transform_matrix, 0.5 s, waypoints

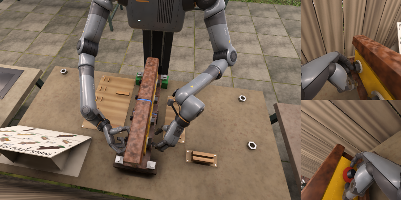R 659 -34 110, -7 100 0, 98 7 -17, 32, tips 17 12 111, 27 76 111, 6 44 66, -13 42 59. L 635 83 114, 1 -61 -79, -100 0 -1, 34, tips 16 -21 123, 26 -72 124, 6 -72 125, -13 -40 66. Base. Camera 840 88 795, -51 -8 -86, -15 99 0
right matrix: 0.167 0.984 -0.068 0.659 0.013 0.067 0.998 -0.034 0.986 -0.167 -0.002 0.110; gripper: 0.032; thumb: 0.017 0.012 0.111; index: 0.027 0.076 0.111; middle: 0.006 0.044 0.066; ring: -0.013 0.042 0.059
left matrix: -0.003 -1.000 0.008 0.635 -0.791 -0.003 -0.612 0.083 0.612 -0.008 -0.791 0.114; gripper: 0.034; thumb: 0.016 -0.021 0.123; index: 0.026 -0.072 0.124; middle: 0.006 -0.072 0.125; ring: -0.013 -0.040 0.066
base: 0.000 0.000 0.000

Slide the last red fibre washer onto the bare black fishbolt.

right matrix: 0.166 0.983 -0.074 0.659 0.014 0.072 0.997 -0.044 0.986 -0.167 -0.002 0.112; gripper: 0.041; thumb: 0.017 0.009 0.114; index: 0.028 0.092 0.119; middle: 0.006 0.044 0.074; ring: -0.013 0.040 0.066
left matrix: -0.005 -1.000 0.006 0.635 -0.790 0.000 -0.613 0.083 0.613 -0.008 -0.790 0.113; index: 0.026 -0.072 0.125; middle: 0.006 -0.073 0.125; ring: -0.013 -0.040 0.067
